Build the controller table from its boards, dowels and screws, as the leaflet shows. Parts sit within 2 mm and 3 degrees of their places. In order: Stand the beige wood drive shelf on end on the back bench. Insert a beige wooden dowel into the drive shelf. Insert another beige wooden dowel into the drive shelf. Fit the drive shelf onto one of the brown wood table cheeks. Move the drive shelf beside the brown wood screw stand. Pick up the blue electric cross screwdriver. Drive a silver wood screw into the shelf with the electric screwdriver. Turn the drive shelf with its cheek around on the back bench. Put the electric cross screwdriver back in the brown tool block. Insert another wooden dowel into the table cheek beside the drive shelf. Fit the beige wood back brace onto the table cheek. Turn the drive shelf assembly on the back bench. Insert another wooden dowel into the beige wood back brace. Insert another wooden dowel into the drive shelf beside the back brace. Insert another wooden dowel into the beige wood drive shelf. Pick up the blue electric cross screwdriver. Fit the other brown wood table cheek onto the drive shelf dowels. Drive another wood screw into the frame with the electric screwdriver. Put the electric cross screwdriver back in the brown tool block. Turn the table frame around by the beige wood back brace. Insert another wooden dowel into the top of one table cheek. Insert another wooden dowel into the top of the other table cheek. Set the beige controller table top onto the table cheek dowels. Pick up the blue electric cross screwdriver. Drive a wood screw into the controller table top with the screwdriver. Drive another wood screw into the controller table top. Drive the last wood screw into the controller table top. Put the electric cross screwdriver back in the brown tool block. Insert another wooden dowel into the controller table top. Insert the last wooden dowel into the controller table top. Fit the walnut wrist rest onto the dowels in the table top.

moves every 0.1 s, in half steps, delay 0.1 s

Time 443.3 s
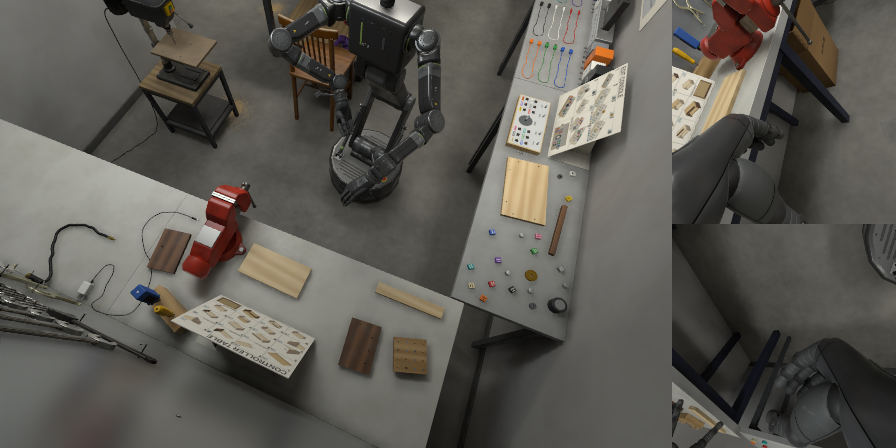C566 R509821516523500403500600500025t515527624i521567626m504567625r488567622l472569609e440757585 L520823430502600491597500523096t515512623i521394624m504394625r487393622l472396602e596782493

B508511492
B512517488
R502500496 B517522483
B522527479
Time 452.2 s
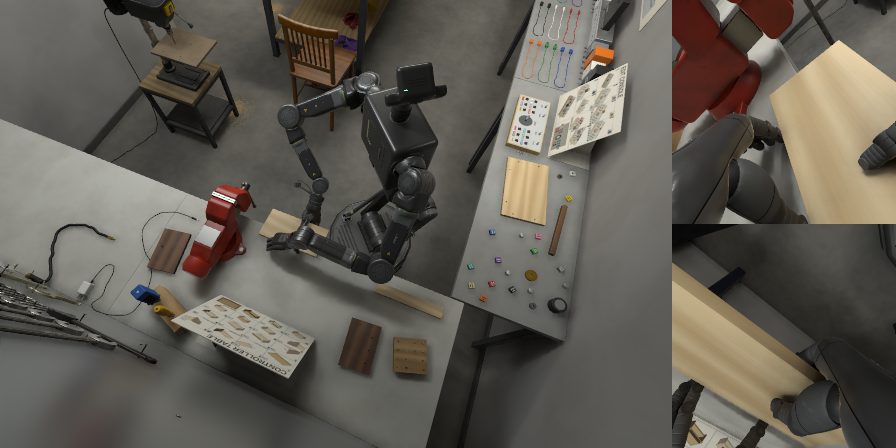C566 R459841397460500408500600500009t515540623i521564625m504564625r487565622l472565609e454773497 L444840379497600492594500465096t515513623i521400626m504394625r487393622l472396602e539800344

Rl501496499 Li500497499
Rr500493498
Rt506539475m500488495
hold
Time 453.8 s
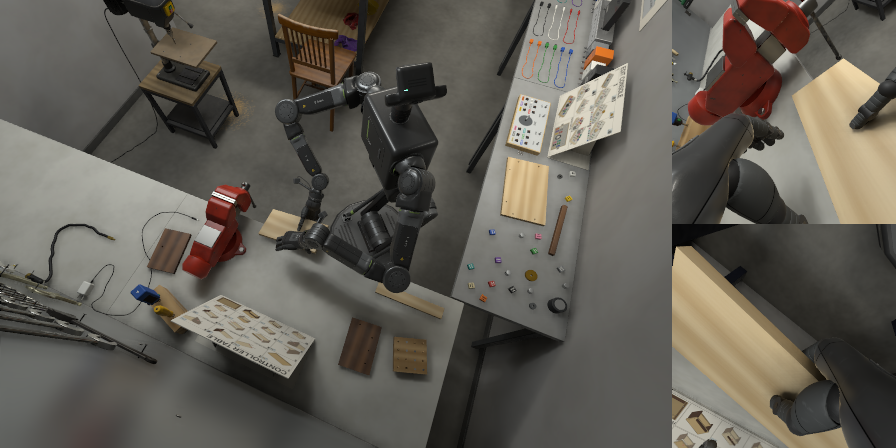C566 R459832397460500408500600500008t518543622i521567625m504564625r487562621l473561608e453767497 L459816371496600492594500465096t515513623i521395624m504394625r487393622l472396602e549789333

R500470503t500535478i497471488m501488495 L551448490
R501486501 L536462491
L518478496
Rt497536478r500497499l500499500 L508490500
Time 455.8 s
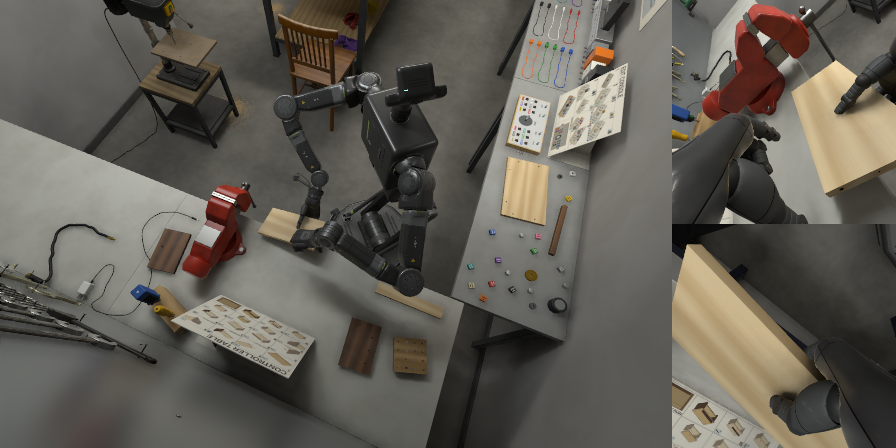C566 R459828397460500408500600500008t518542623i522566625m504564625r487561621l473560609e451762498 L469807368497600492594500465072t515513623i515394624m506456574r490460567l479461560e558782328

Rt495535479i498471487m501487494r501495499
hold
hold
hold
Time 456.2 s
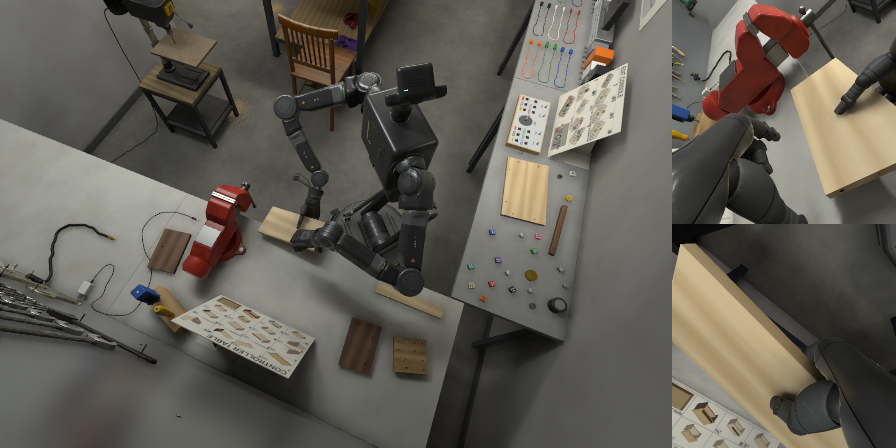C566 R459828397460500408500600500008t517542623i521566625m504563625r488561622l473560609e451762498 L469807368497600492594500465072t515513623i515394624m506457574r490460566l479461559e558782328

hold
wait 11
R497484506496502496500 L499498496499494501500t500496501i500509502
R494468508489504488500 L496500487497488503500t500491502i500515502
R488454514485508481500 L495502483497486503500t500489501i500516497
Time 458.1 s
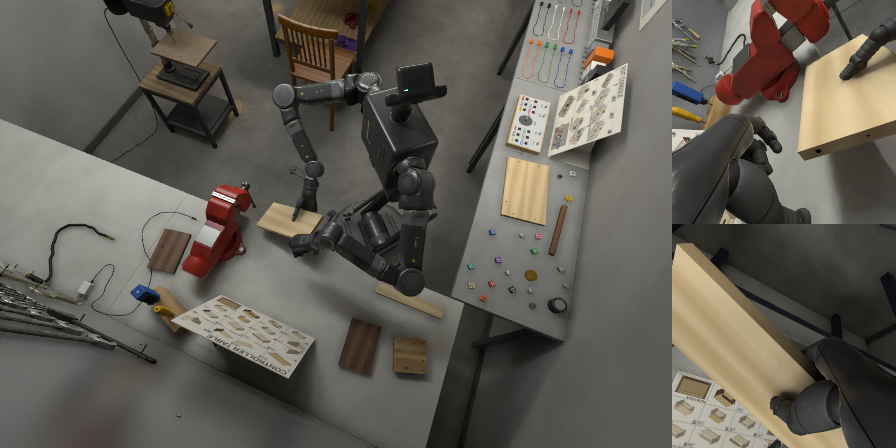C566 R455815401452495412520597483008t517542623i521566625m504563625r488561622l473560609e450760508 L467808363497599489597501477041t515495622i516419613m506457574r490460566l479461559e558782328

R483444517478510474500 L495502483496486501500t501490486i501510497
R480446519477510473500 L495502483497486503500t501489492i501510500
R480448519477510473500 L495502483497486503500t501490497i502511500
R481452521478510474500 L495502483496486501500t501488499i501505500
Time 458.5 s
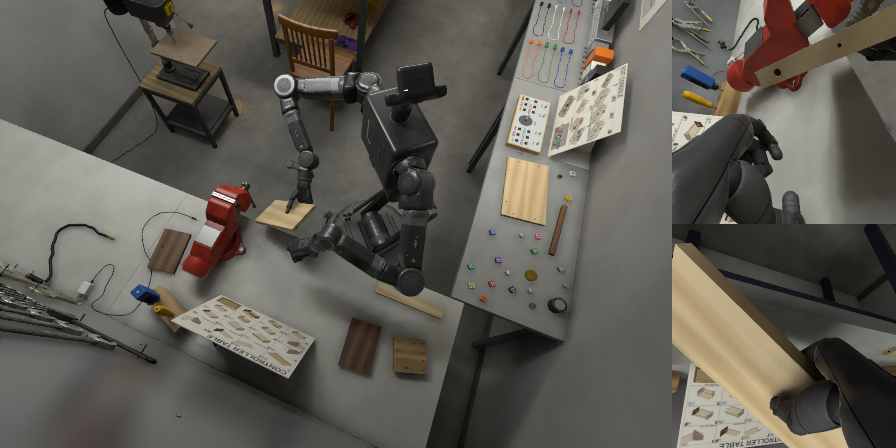C566 R451804404444492418537587467008t517541623i521566625m505563625r488561622l473560609e451759519 L466809359497599486599501487021t517480607i517432608m506457574r490460566l479461559e558782328

R481454521478510474500 L495502483496486501500i500504500
R481456521478512474500 L495502483496486501500t500495500i500502500
R481456524478512474500 L495502483496486501500t499500500i500503499
R484458524478510474500 L495502483497486503500t500495497i502511495m500500498r500500498l500500498
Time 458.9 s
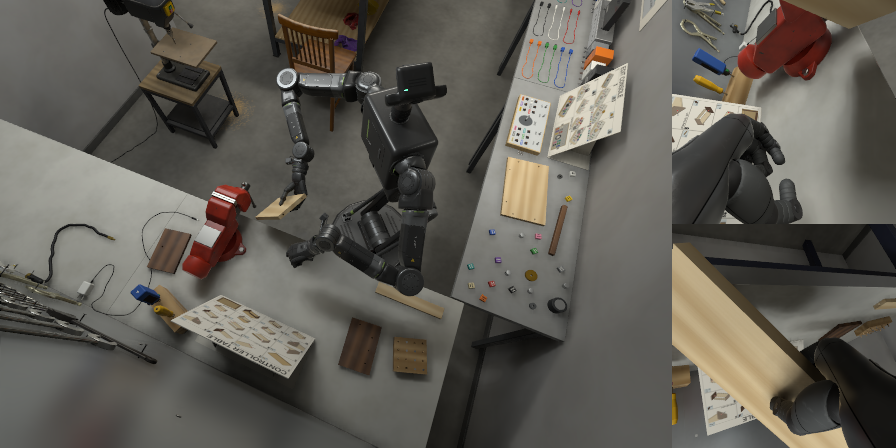C566 R446795408435492424550571451008t517541623i521565625m505563624r488561622l473560609e453761529 L465810355498599483600502497008t517470606i518438608m506457574r490460566l479461559e558783328

R482458525477510473500 L495502483497484503500t500499500i500501500m500499500r500500499l500501500
R482460525477510473500 L496502482496484501500t501496499i500503499m500499500l500501500
R482460525478510474500 L495502483496486501500t500500501i499495502m500500501r500500501l500500501
R484460524478510474500 L493502481496486501500t500500501
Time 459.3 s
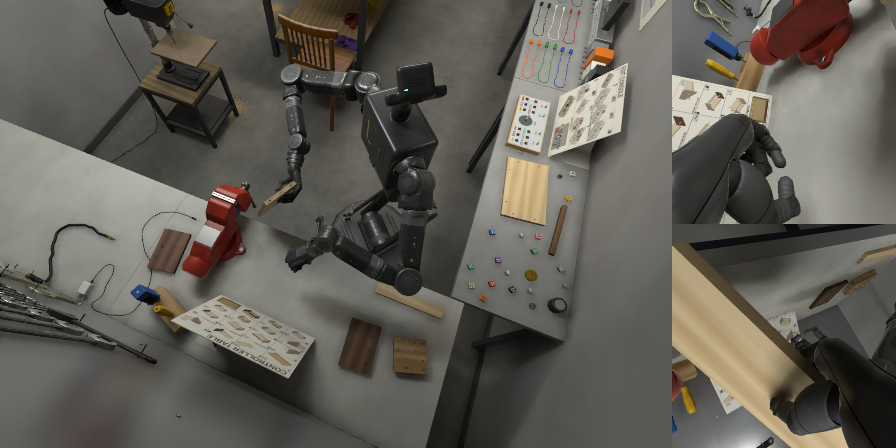C566 R442787413429495430558551437008t517541623i522565625m505563624r488561622l473560609e456764537 L463811350498598481600503508003t517467605i519442606m506456574r490460565l479461559e557784329

R484460524478512474500 L495502483496486501500
R487466521482510478500 L495502483497486503500
R493474515486506485500 L496502482497486503500
R497484508492502491500 L496502482496486501500
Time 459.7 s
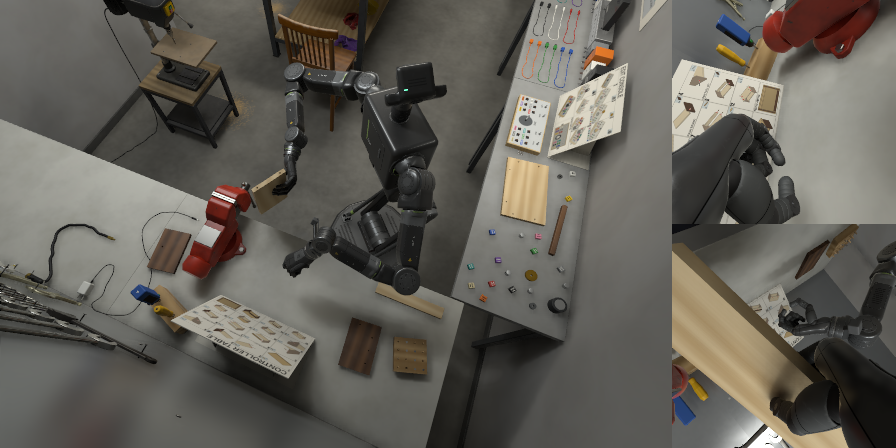C566 R438781417423499436561531427008t516541623i522565625m505563624r488561622l473560609e459767542 L462812346499598479598505518005t517467606i518439607m506456574r490460566l478461559e556785330

L496502482496486501500
Rm500489495l501499500 L495502483496486501500
L495502483496486501500
L495502483497486503500
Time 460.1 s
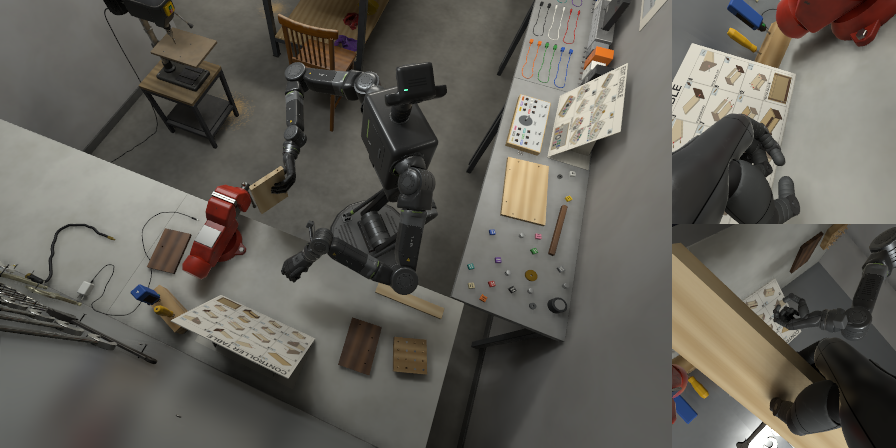C566 R437780418423500436561528426008t516540623i522564625m505563624r488561622l473560609e460768544 L461813342501597476596506528005t517467606i518439607m506456574r490460566l478461559e555786330

L495502480497486503500
L495502480496486501500
L495502483496486501500
L495502486496486501500
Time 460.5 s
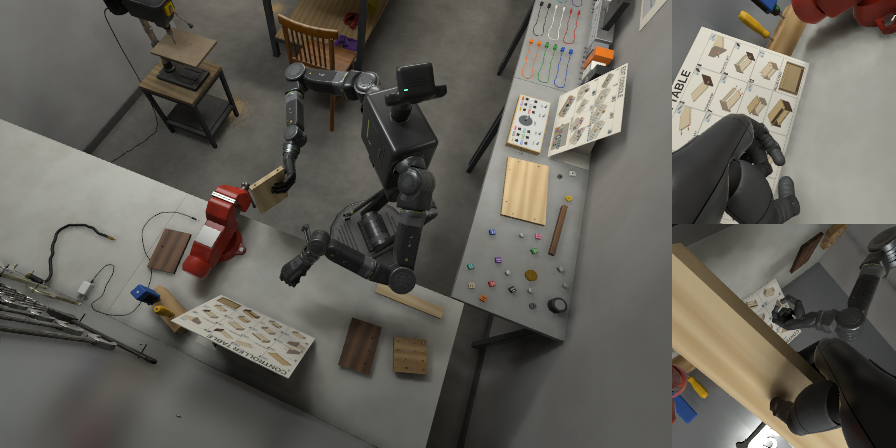C566 R437780418423500436561528426008t516540623i522564625m505563624r488561622l473560609e460768543 L459814337502597474592508538005t517467606i518439607m506456574r490460566l478461559e553787331

L496502487497488503500
L497500491
hold
L501496501
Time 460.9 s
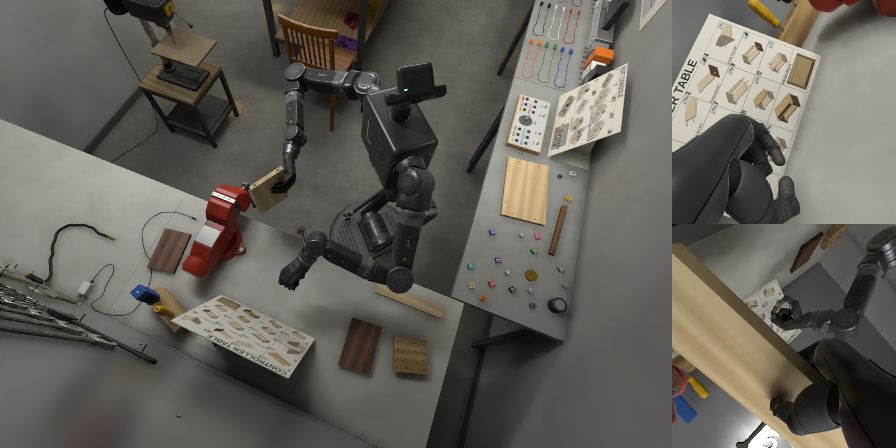C566 R437780418423500436561528426008t516540623i522564625m505563624r488561622l473560609e460768543 L458814335503596473590509544005t517467606i518439607m506456574r490460566l478461559e551788332

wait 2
B500501503
B501503511
B502506523
B503510536
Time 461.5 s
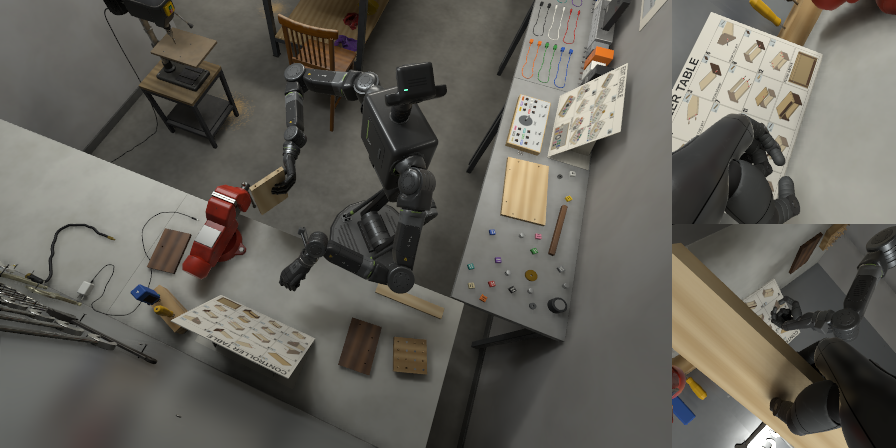C566 R438780416424500435562528427008t516540623i522564625m505563624r488561622l473560609e459768542 L460814333503596473589510545005t517467606i518439607m506456574r490460566l478461559e553788332

B504513546
B505516556
B506518564
B506520571
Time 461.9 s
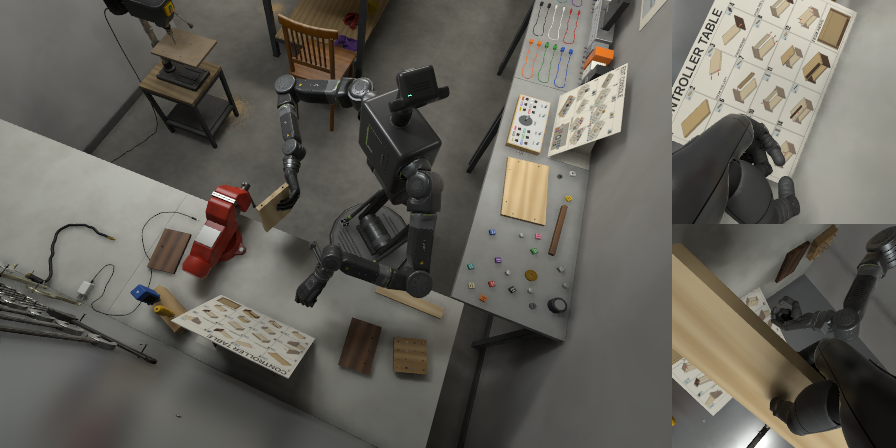C566 R444780396433500426571528436008t516540623i522564625m505563624r488561622l473560609e449768523 L477814316507596473582510556005t517467606i518439607m506456574r490460566l478461559e570788327

B506521575
Rt497537478i498474488m500490496l502499499 B506521576
B506522576
Ri496475489 B506522575
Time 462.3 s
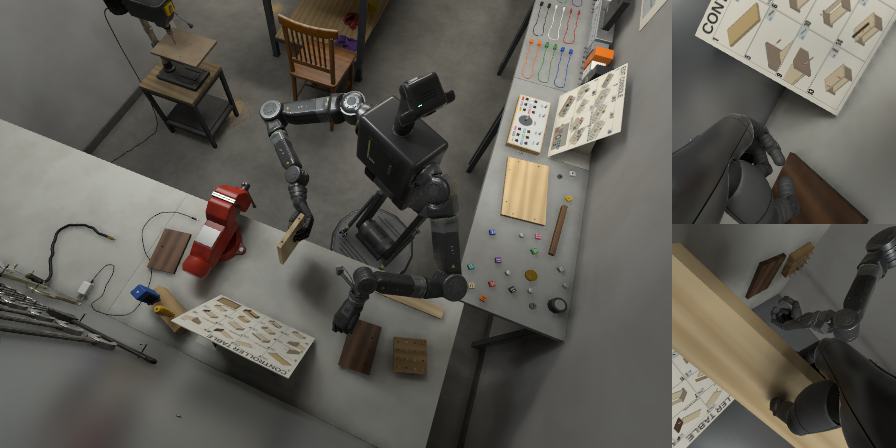C566 R461780364451500413584528453008t517540624i524564625m505563624r488561622l474560609e437768489 L511814294512596476568510573005t517467606i518439607m506456574r490460566l478461559e598788325

Rt499541476i491482493m500492497r500493497l500499500 B506520571
Rt501543474i490487494l500499500 B505517564
Rt503543474i491485493r500493497 B504516557
Rt504540476i496479490 B504514548
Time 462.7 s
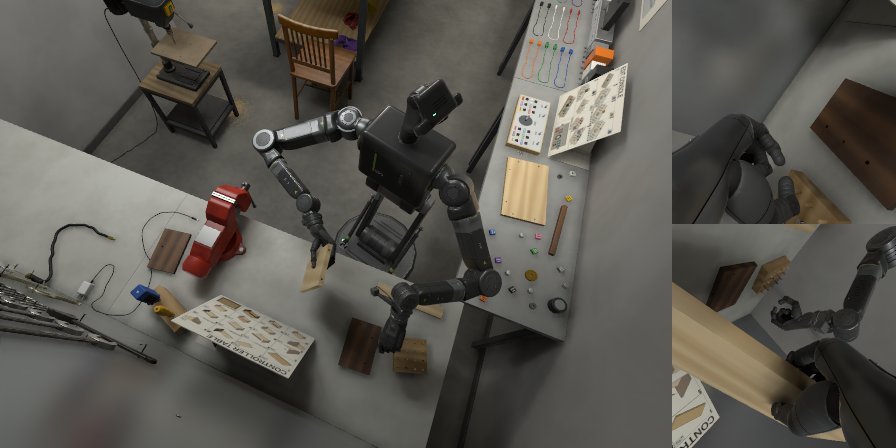C566 R484780337471500404592528472009t512538624i524562624m504562624r488562621l474562609e433768455 L548815279517596479551509586005t517467606i518439607m506456574r490460566l478461559e626788329

Rt504538478i497475489m501490496 B504510537
B502506525
B501503513
hold
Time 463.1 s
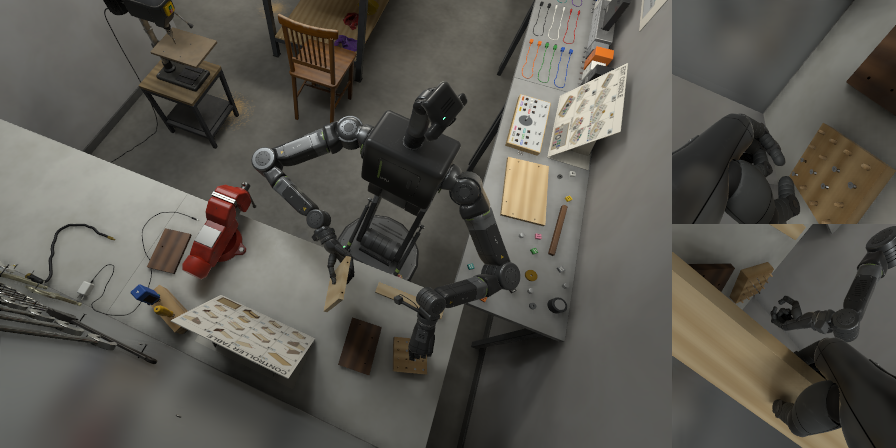C566 R499780325482500402594528483009t513540623i522564624m504563625r488562621l474562609e435768436 L569814275519596481540510591005t517467606i518439607m506456574r490460566l478461559e641788334

hold
hold
Rt505537478i499474489r501495498l499498500
hold
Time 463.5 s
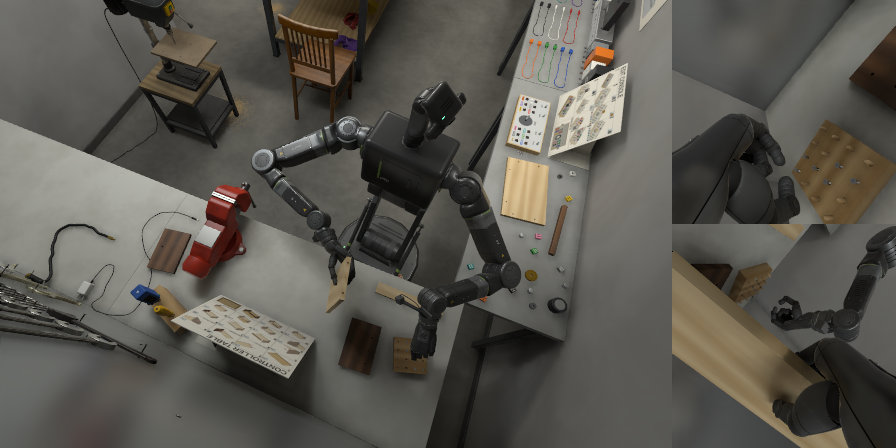C566 R499780325483500401595528484009t513540623i521564624m504563625r488562621l474562609e435768435 L569814275520596481540510591005t517467606i518439607m506456574r490460566l478461559e642788334

hold
hold
R500500503
R501512501499506496500
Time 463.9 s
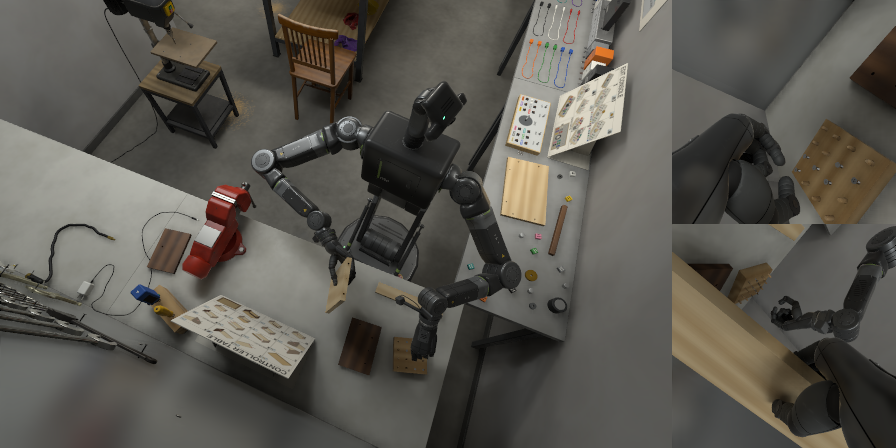C566 R499780325483500401595528484009t513540623i523564625m505563625r488562621l474561609e435768435 L569814275520596481540510591005t517467606i518439607m506456574r490460566l478461559e642788334

R504526502499512490500t506538478l499498499
R508546500498514480500
R510554499494512476500
R507552502493506479500
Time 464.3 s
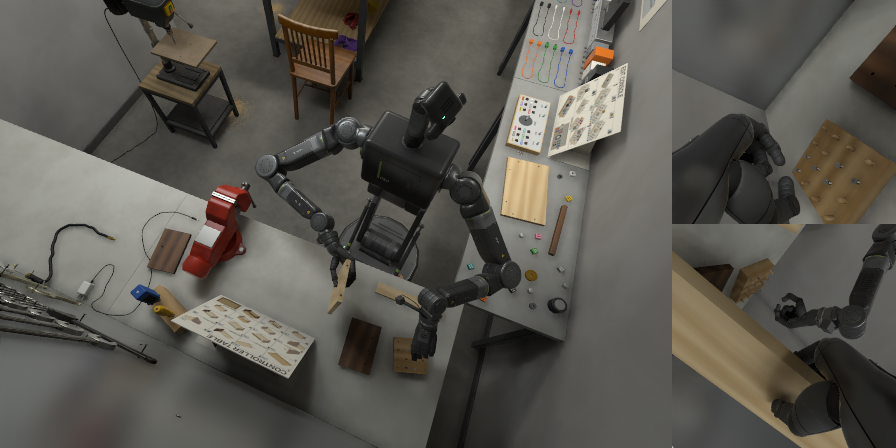C566 R500785325477501403595521477009t514540623i523564625m505563625r488562621l473560608e438779436 L569814275520596481540510591005t517467606i518439607m506456574r490460566l478461559e642788334

R501536504493500484500
R498516504
R500504503
hold
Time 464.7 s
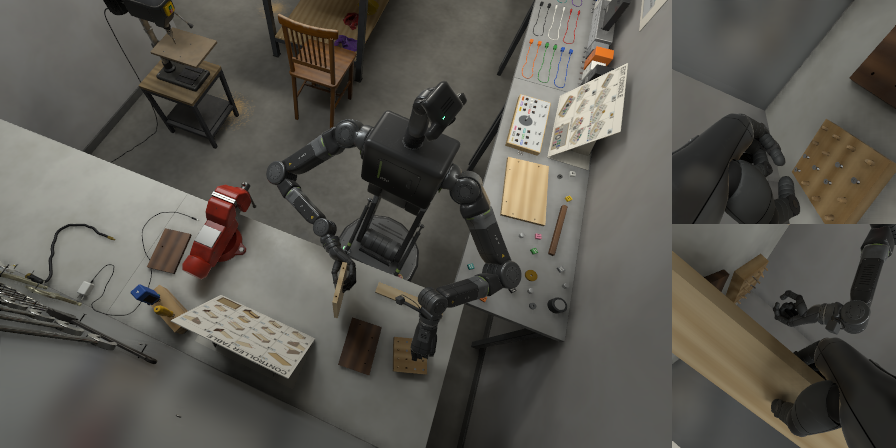C566 R500794325475500403596508475009t514540623i523564625m505563625r488562621l473560608e444793440 L569814275520596481540510591005t517467606i518439607m506456574r490460566l478461559e642788334

hold
Rt506538478r500496499l501498500
R501504504
R501518504
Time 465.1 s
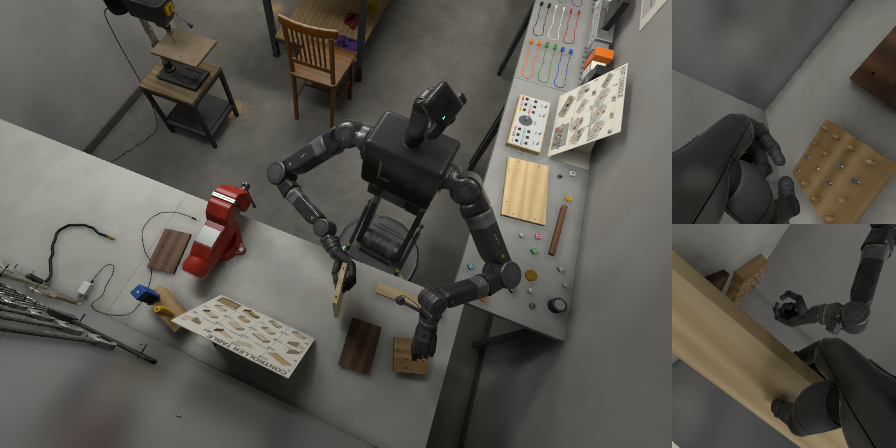C566 R501794324475500403596509475009t514540623i523564625m505563625r488562621l473560608e445793440 L569814275520596481540510591005t517467606i518439607m506456574r490460566l478461559e641788334

R501528501
R501532501500502500500
R501528501
R500522503t507538478i497474488l500499500
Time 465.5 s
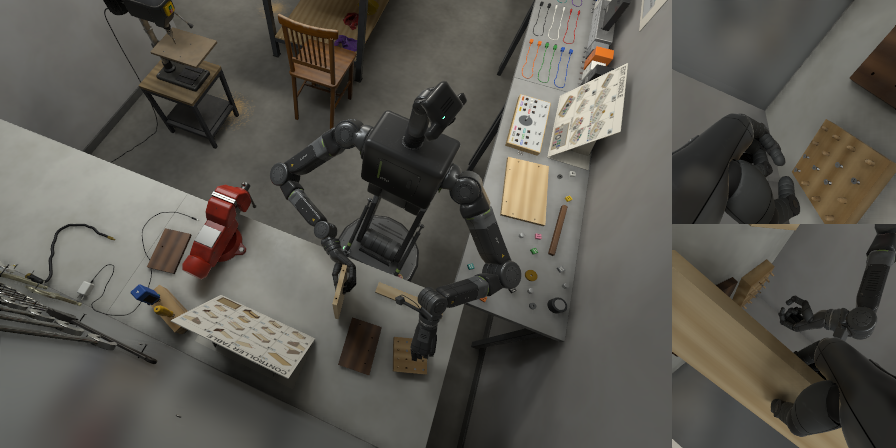C566 R501801324474500403596509474009t515540623i523564625m505563625r488561621l474560609e447797441 L569814275520596481540510591005t517467606i518439607m506456574r490460566l478461559e641788334

R500514503500500500500
R500512503
R500508503
hold
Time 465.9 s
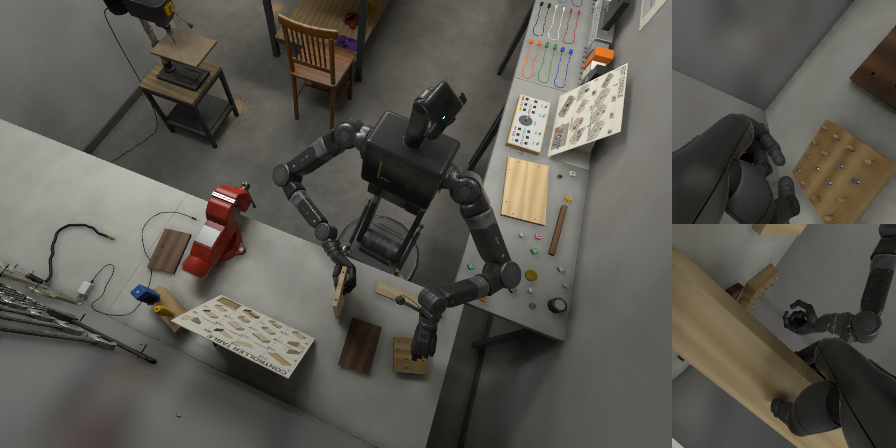C566 R501804324474500403596509474009t515540623i522564625m505563625r488561621l473560609e449800443 L569814275520596481540510591005t517467606i518439607m506456574r490460566l478461559e641788334

hold
R501506504501500504500
R504506504501500507500
R506506503503500509500
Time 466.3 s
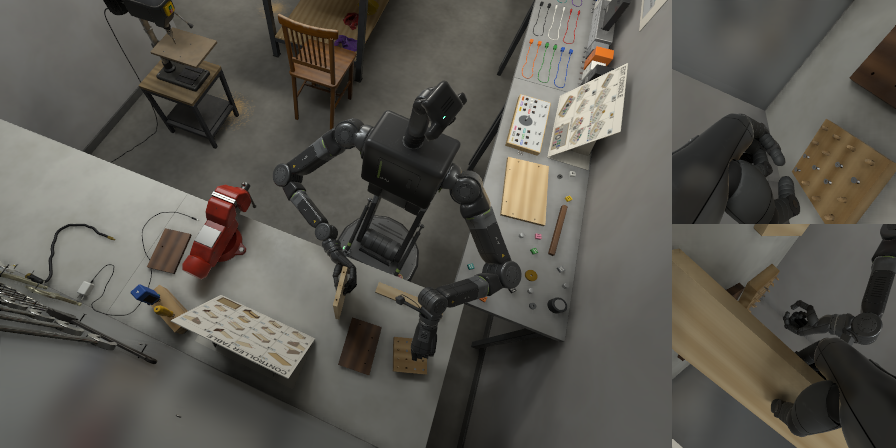C566 R502804324474499403596510474009t514540623i522564625m505563625r488561621l473560609e449800442 L569814275520596481540510591005t517467606i518439607m506456574r490460566l478461559e641788334

R506506503501500507500
R504506504
Rt508538477r500496499
hold
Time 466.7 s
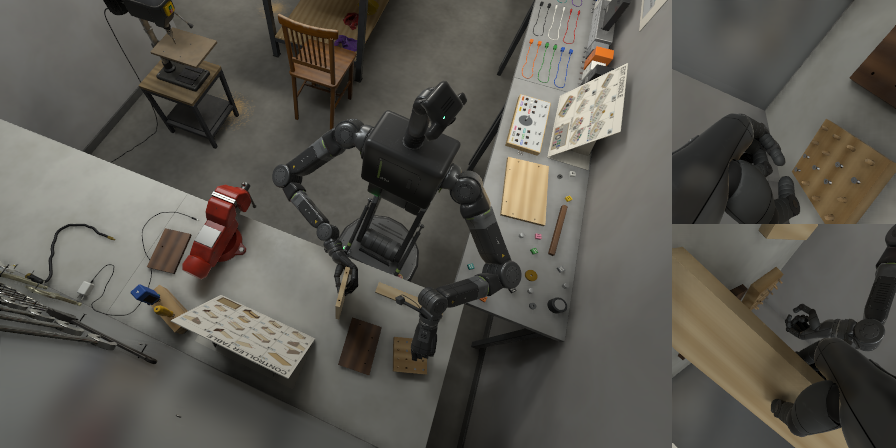C566 R503804324474498403596514474009t515540623i522564625m505563625r488561621l473560609e449799441 L569814275520596481540510591005t517467606i518439607m506456574r490460566l478461559e641788334

hold
L507500507501504501500
L517508512501508501500
L528526521501510501500
L533546526500512500500
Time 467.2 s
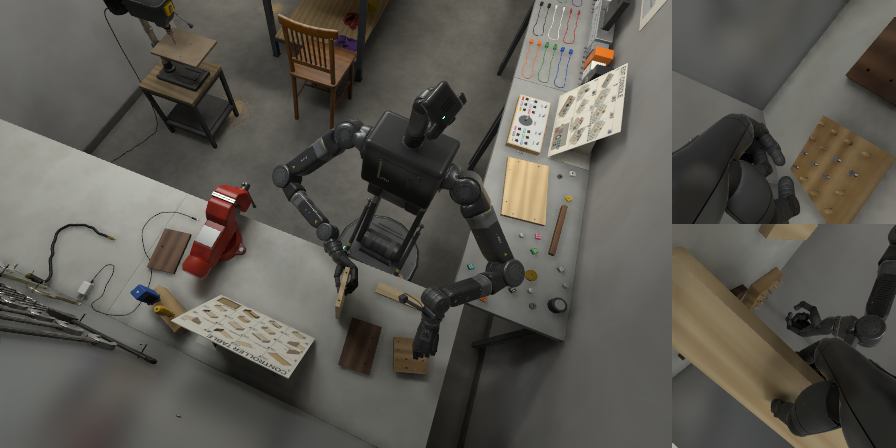C566 R503804324475498403596514475009t515540623i522564625m505563624r488561621l473559609e449799441 L572816277519596481543509590005t517467606i518439607m506456574r490460566l478461559e644788335

Rt509538477m500491496r501495499 L533556526499512499500
L528556523499512499500
L519544517499510499500
L511530512499508499500
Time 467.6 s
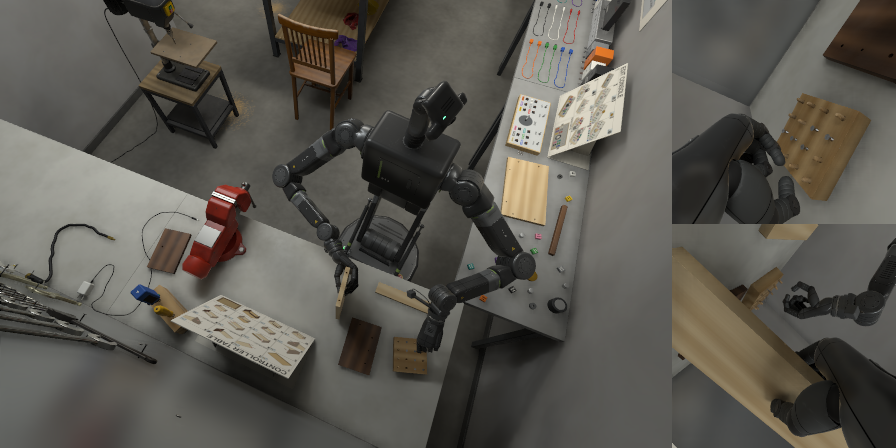C566 R503804324474498403596514474009t515539623i522564625m504563624r488561622l473559609e449799441 L578827281518596479551509586005t517467606i518439607m506456574r490460566l478461559e654787342

L504514507
hold
hold
L499498501
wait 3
L497498500
hold
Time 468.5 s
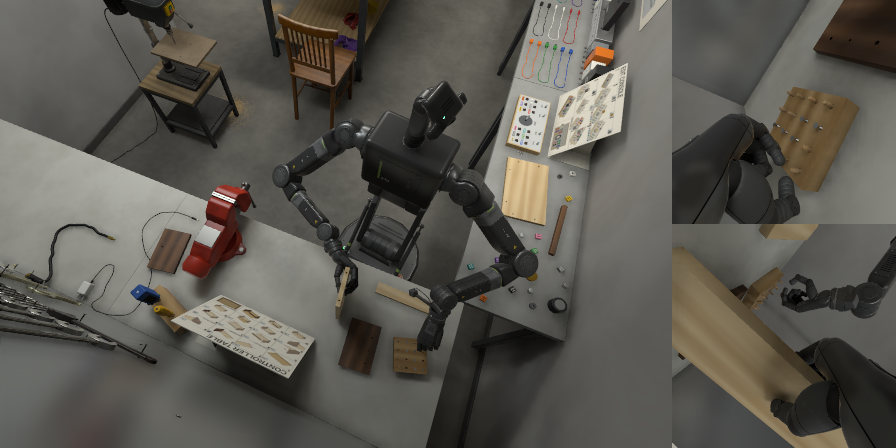C566 R503804324474498403596514474009t515539624i522564625m504563624r488560622l473559609e449799441 L579831282517596478553510584005t517467606i518439607m506456574r490460566l478461559e657786344

hold
hold
L499508493
L499516487501500499500
L497520489
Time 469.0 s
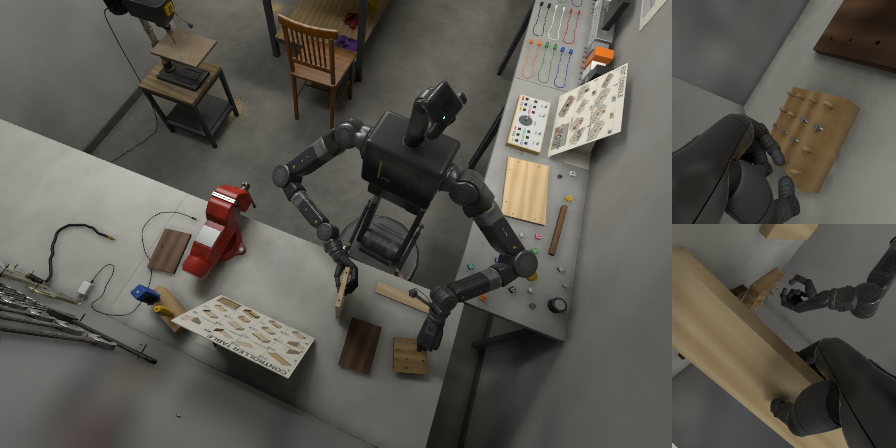C566 R503804324474498403596514474009t515539624i522564625m504563624r488560622l473559609e449799441 L579831282517596478553510584005t517467606i518439607m506456574r490460566l478461559e656787344

Rt510538477i498473488r500495498 L497518494
L499518499
L499516501
Ri501474488r500494498l499502500
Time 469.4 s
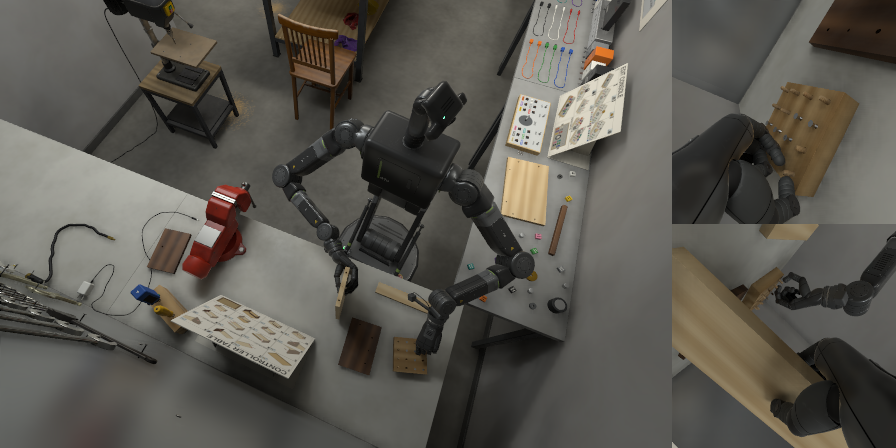C566 R503804324474498403596514474009t515539624i519563624m504562624r488560621l473559609e449799441 L579836280518596479553508584005t517467606i518439607m506456574r490460566l478461559e655789344

hold
hold
Rl500499500
hold
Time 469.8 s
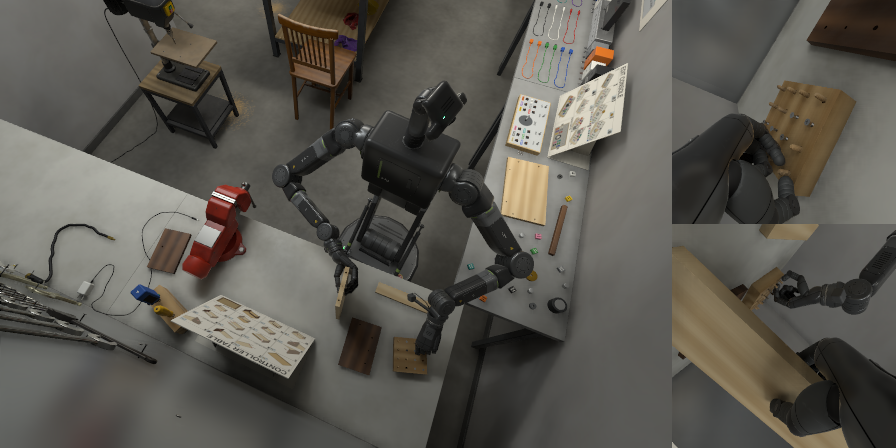C566 R503804324474498403596514474009t516539624i521563624m504562624r487560621l472561609e449799441 L579837280518596479553509584004t517467606i518439607m506456574r490460566l478461559e655789344

R498508504503500500500
Rt508538477r501495498l500501500
hold
Lt501501501
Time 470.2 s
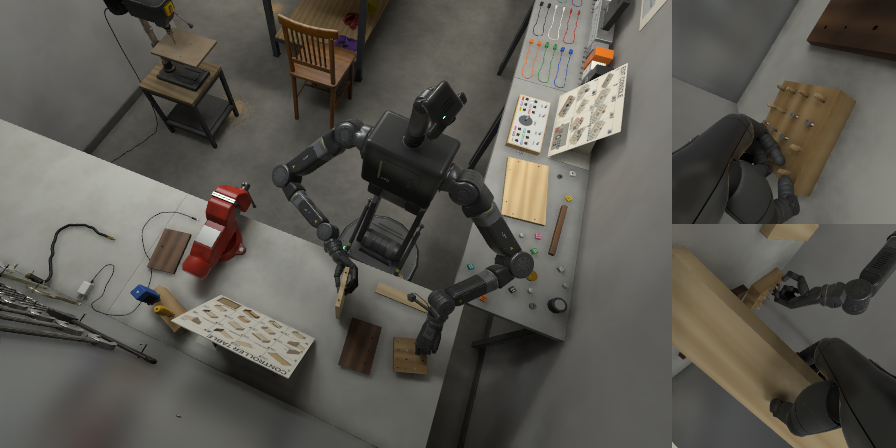C566 R503804324475498403596515475009t516539624i521563624m504562624r487560621l472560609e448799441 L579837280518596479553509584004t517467606i518439607m506456574r490460566l478461559e655789344

hold
Lt501502501
hold
L499500501
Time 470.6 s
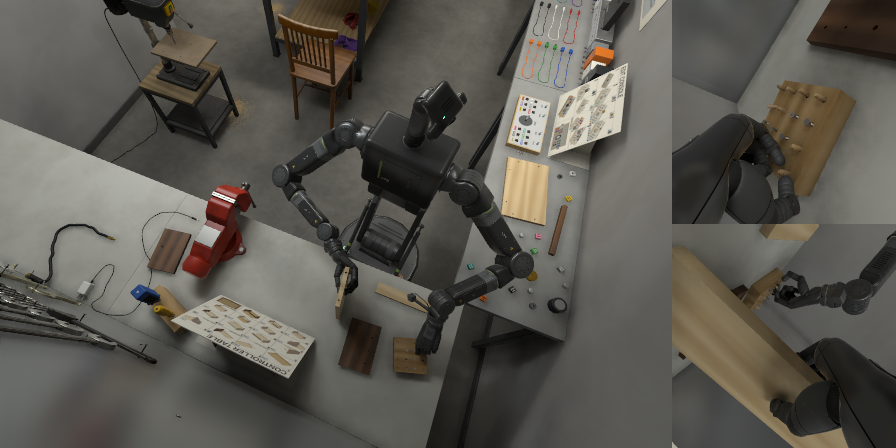C566 R503804324475498403596515475009t516539624i521563624m504562624r488560621l472561609e448799441 L579837280518596479553509585004t517467606i518439607m506456574r490460566l478461559e655789344

hold
hold
hold
hold
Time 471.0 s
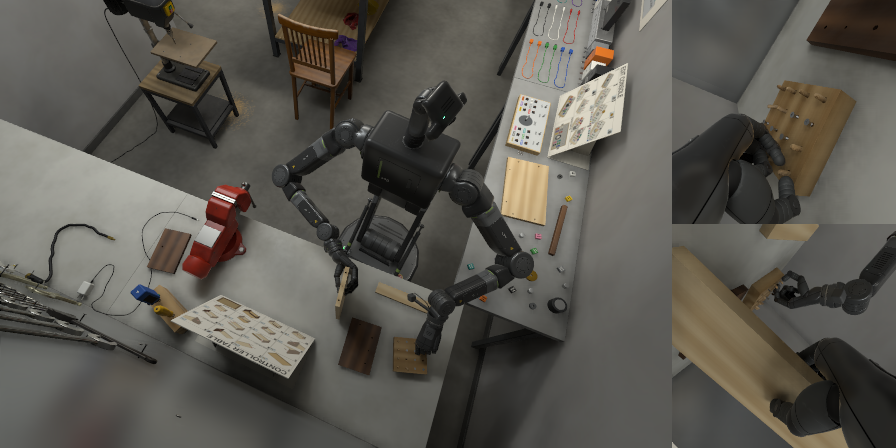C566 R503804324475498403596515475009t516539624i521563624m504562624r488560621l472561609e448799441 L579837280518596479553509585005t517468606i518439607m506456574r490460566l478461559e655789344

hold
hold
Lt500499501i500502500
Lt500496500i500505500
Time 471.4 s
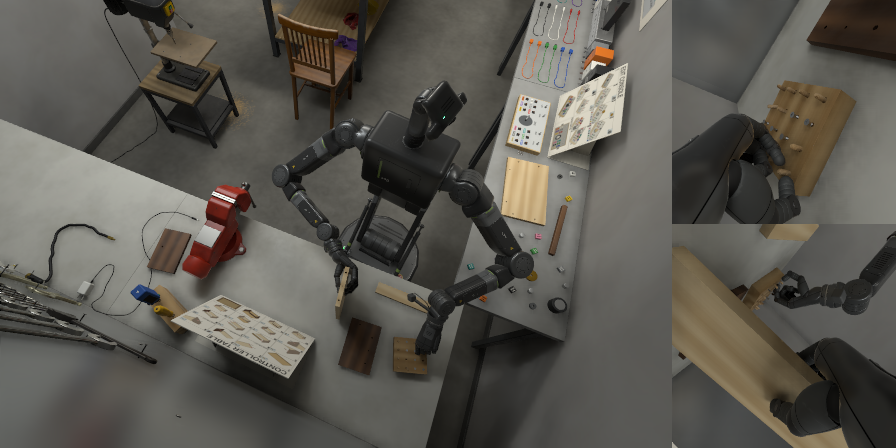C566 R503804324475498403596515475009t516539624i521563624m504562624r488560621l472561609e448799441 L579837280518596479553509585005t518468606i518439607m506456574r490460566l478461559e655789344

hold
Lt500496500i500505500
Li500505500
hold
